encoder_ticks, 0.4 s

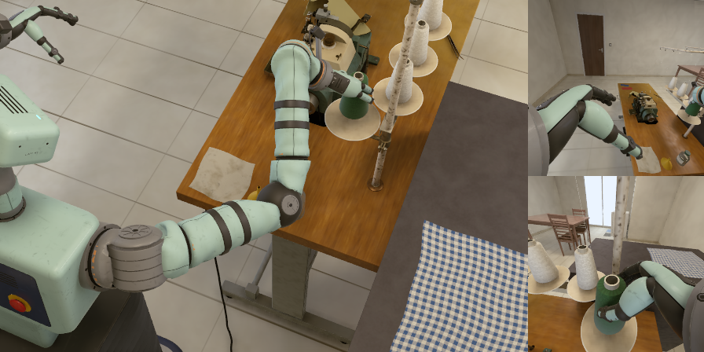R joints 66 50 -17 77 137 134 -113, 654 -457 347, 63 -12 -77, -23 -97 -3, 43, tips 13 9 105, 17 63 105, 3 66 105. L joints 113 70 -39 131 -127 105 -87, 374 55 558, 25 -70 -67, -96 -29 -5, 81, tips 13 10 103, 18 -89 104, 3 -89 105. Torso joints 224. Camera -363 -681 1530, 51 23 -83, 39 -92 -1
2794,2615,1858,2929,3612,3575,758,43,13,9,105,17,63,105,3,66,105,3335,2848,1600,3536,601,3240,1062,81,13,10,103,18,-89,104,3,-89,105,224

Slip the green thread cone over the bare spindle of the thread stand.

2749,2593,1876,2939,3609,3539,793,28,14,33,100,17,48,102,3,57,103,3335,2849,1601,3536,601,3240,1062,81,13,10,103,18,-89,104,3,-89,105,224
